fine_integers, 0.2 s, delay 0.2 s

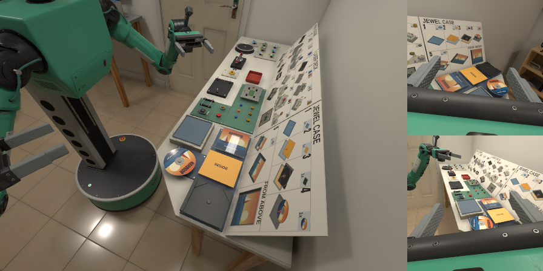R 396 -424 1144, 50 86 -7, 84 -47 26, 110. L 554 101 1117, 61 -79 -7, -79 -61 5, 110. Base. Camera 724 -581 1426, -12 65 -75, 97 23 5
39582,-42387,114354,-15715,-12096,-17103,11000,55361,10057,111676,17525,-8052,15912,11000,0,0,0

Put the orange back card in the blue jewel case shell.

39546,-42238,114416,-15705,-12105,-17117,11000,55342,10201,111671,17515,-8061,15923,11000,2437,7538,-1274
